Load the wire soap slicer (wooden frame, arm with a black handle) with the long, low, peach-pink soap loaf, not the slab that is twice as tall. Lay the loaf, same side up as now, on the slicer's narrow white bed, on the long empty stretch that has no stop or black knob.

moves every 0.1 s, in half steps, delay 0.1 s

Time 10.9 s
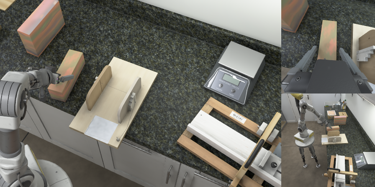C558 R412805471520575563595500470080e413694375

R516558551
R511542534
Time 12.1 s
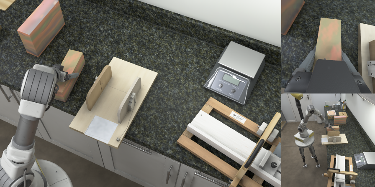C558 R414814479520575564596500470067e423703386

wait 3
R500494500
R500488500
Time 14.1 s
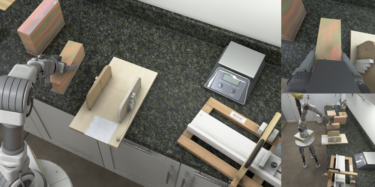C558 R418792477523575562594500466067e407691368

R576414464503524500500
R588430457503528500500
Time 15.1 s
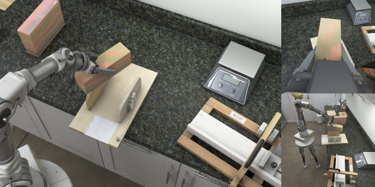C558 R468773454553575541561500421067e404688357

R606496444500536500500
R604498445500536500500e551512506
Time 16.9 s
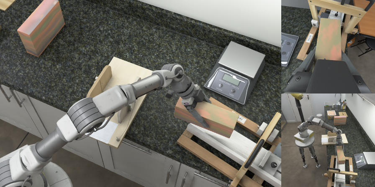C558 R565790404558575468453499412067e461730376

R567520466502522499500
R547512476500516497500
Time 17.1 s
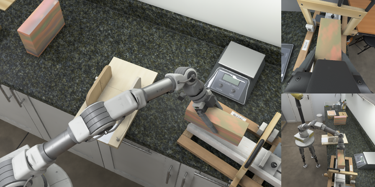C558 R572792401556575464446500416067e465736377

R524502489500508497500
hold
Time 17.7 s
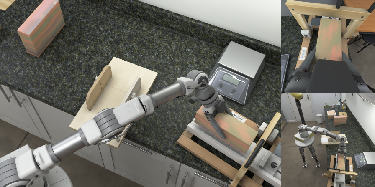C558 R578795398554574460440500420067e469751382

hold
R496488501
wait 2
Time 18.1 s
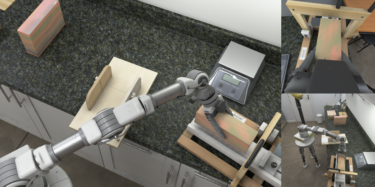C558 R578795398554574460440500420067e469750382

hold
R497506500
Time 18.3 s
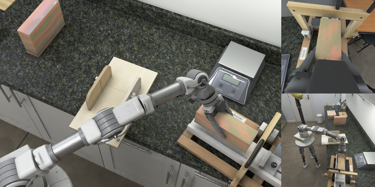C558 R578795398554574460440500420067e469750382

R498516501
R500526500
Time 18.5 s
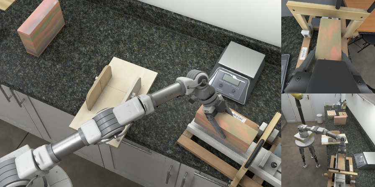C558 R578796398554574460440500420067e469750381

R498526501
R497524500
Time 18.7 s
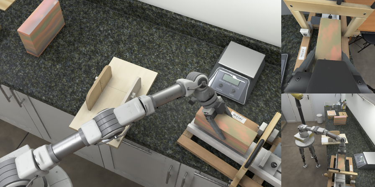C558 R579800398554574460440500420067e470751381

R497518500
R497510500
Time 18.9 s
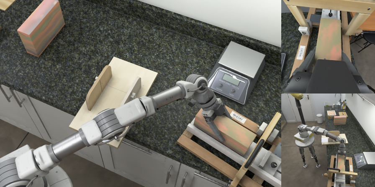C558 R579803398554574460440500420067e470751381

R497504500
hold
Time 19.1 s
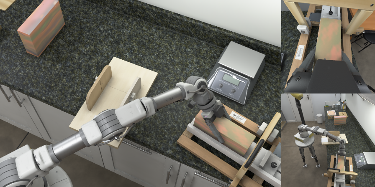C558 R579804398554574460440500420067e470751381

R498498501
hold
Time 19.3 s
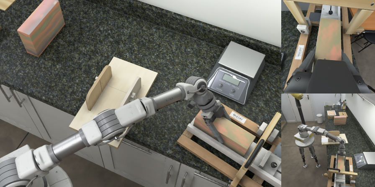C558 R578804398554574460440500420067e470752381

hold
R500502500500500500513
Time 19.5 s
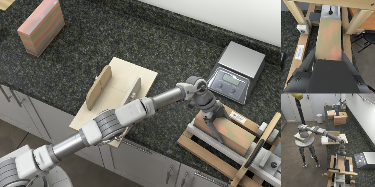C558 R578804398554574460440500420067e470752381

hold
R498506501
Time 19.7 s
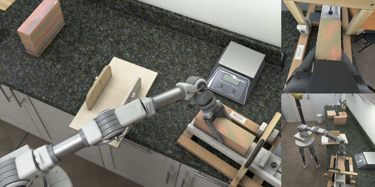C558 R579804397554574460440500420080e470752381

hold
R497498502
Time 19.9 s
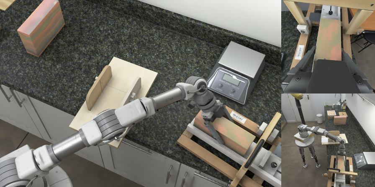C558 R578804398554574460440500420080e470752381

R484480512
R467456526
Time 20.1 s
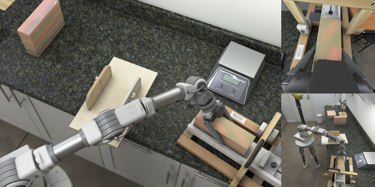C558 R578804398554574460440500420080e469750381

R451432538
R445422543e470434503
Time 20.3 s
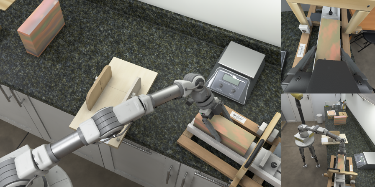C558 R574799401554574460440500420080e466743382

R447428539
R458442530
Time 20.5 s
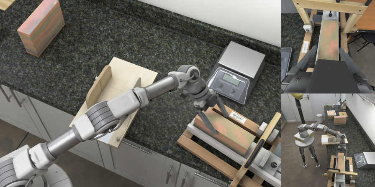C558 R568790406554574460440500420080e463737382

R476466518
hold
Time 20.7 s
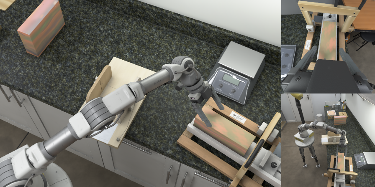C558 R564785408554574460440500420080e461734383

R500500500
hold
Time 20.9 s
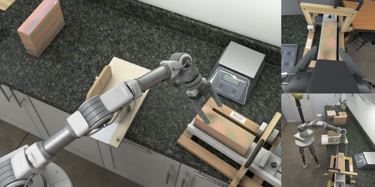C558 R564784409554574460440500420080e461734383

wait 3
R502502499
hold
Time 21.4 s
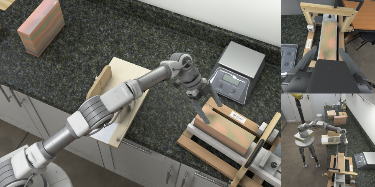C558 R564784409554574460440500420080e461734383

R502502499
hold
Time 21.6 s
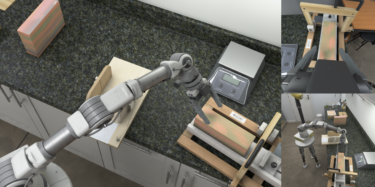C558 R564785409554574460440500420080e461734383

hold
hold
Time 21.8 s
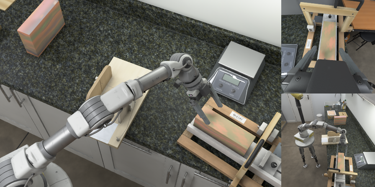C558 R564785408554574460440500420080e461734383

hold
hold
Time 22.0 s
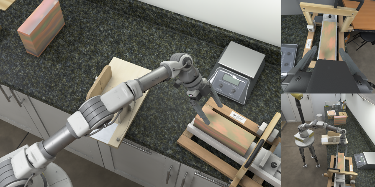C558 R564785408554574460440500420080e461734383

hold
hold
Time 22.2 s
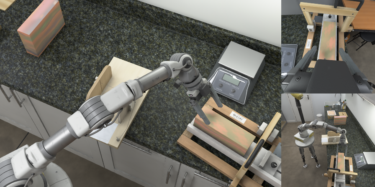C558 R564785408554574460440500420080e461734383

hold
hold
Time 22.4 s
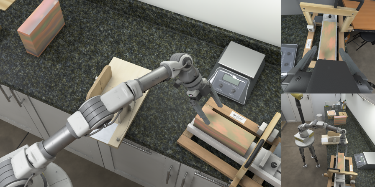C558 R564785408554574460440500420080e461734383

done
